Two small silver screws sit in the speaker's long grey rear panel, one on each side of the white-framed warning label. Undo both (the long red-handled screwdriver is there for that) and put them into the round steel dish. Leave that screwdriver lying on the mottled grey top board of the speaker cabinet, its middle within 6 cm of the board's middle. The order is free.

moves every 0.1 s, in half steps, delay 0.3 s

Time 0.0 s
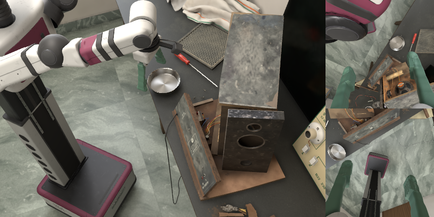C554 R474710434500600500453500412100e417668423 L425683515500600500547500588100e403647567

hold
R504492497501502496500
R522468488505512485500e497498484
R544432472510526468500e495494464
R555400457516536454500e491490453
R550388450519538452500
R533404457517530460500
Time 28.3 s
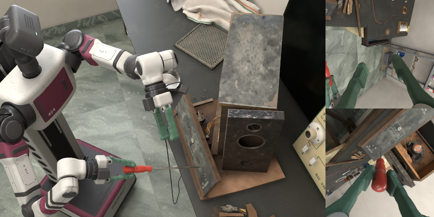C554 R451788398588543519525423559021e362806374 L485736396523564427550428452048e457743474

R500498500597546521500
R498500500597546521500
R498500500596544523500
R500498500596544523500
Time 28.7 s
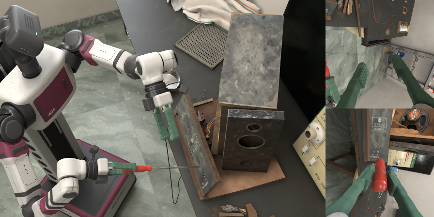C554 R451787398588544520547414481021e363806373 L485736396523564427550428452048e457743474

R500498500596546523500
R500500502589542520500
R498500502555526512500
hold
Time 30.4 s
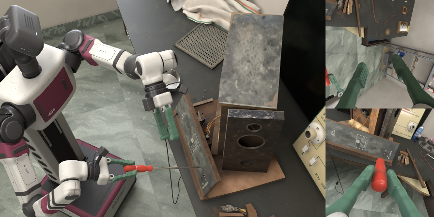C554 R452790399588542522526495404021e362809376 L485736396523564427550428452048e457743474

hold
R508504501460480491500
R508504501417460483500
R509504502405454479500
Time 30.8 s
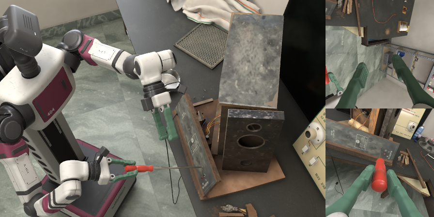C554 R452791400588542522526495404021e363809378 L484735396523564427549428452048e457743474

R509504502403454479500
R509504502403454479500
R508504501403454479500
R510504500403454479500
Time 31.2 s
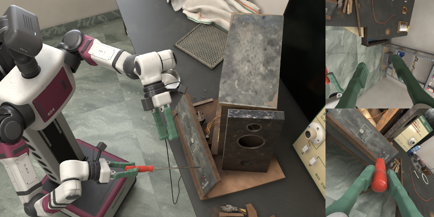C554 R452791399588543522543449426021e363809377 L485735396523564427549428452048e457743474

R508504501400454478500 L504502499
R508504501402454477500
R510502500403454479500
R510502500402454477500
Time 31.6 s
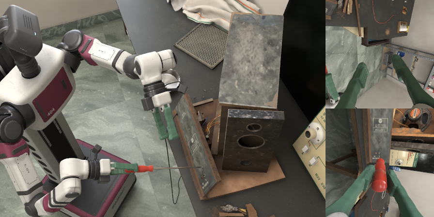C554 R452791399588544520546411497021e364809377 L485735396523564427549428452048e457743475

R510504500402454477500
R511502502402454477500
R511502502402454477500
R508504501402454477500
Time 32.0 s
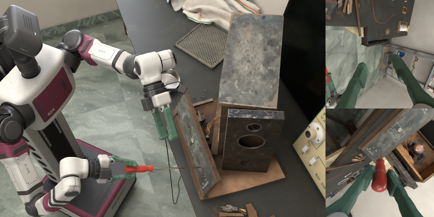C554 R452791399588544518519432571021e364809378 L484735396523564427549428452048e457743474

R508504501402454477500
R511502502402454477500
R511502502402454477500
R511502502402454477500
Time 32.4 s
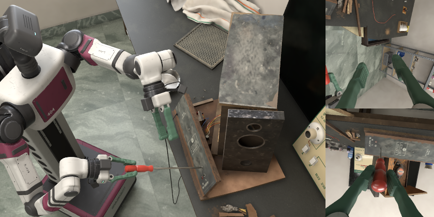C554 R452790399589542517482499598021e363810378 L484735396523564427549428452048e457743474

R509504502402454477500
R508504501402454477500
R510502500402454477500
R511502502402454477500
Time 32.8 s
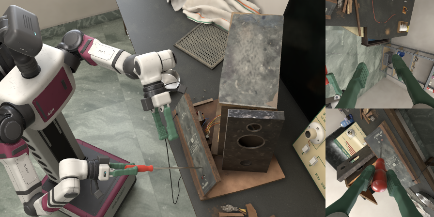C554 R452790399590540518458567561021e362810378 L484735396523564427549428452048e457743474

R509502502402456477500
R509502502402454477500
R511502502402454477500
R509502502402454477500
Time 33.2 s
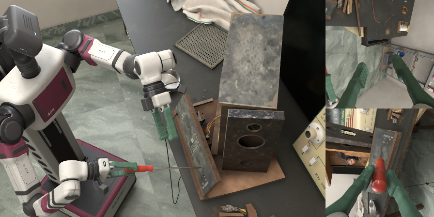C554 R452790399590540521463592484021e362810378 L484735396523564427549428452048e457743474

R508502501409458478500
R500500500443472486500
R494496499487494496500
R492494499538518507500
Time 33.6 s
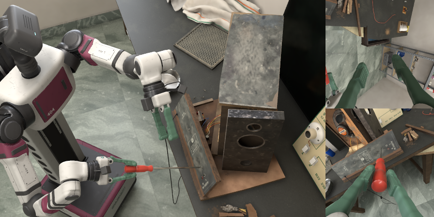C554 R452790399589541522494557418021e362810377 L484735396523564427549428452048e457743474

R494494499576536516500 L498498500
R496496499593544519500 L496498499
R498496498595546521500
R500496498595546521500
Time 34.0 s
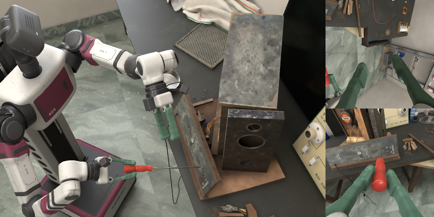C554 R451790399588541522501547412021e361809376 L486736396523564427550428452048e457743475

R500498500597544521500
R500498502597544521500
R500496500595546521500
R500496500595546521500 L500500502
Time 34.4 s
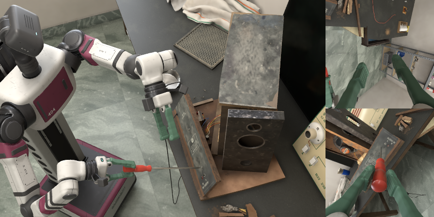C554 R451789399590540520467590470021e360809376 L485736396523564427550428452048e457743474

R500498502597544521500
R500498502597544521500
R498498500595546521500
R498496500595546521500
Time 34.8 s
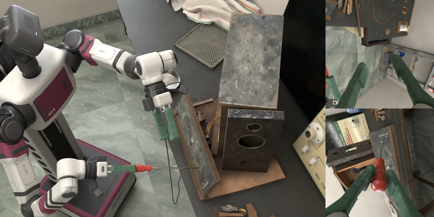C554 R451789399590540518457576549021e361809376 L485736396523564427550428452048e457743474

R498498500597546521500
R500498500597546521500
R500496500595546521500
R500498500595544521500
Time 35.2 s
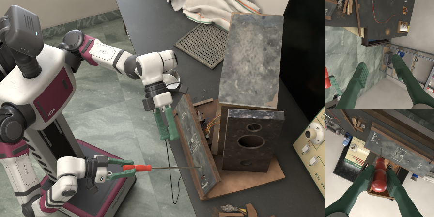C554 R451788399590541517476513596021e362808376 L485736396523564427550428452048e457743474

R498498500597544521500
R498498500597546521500
R498498500595546521500
R500496502595546521500
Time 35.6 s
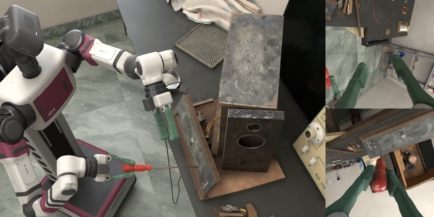C554 R451788399588543517513442581021e363807375 L485736396523564427550428452048e457743474

R500496500595544521500
R500498500597544521500
R498498502597546521500
R498500502596546523500
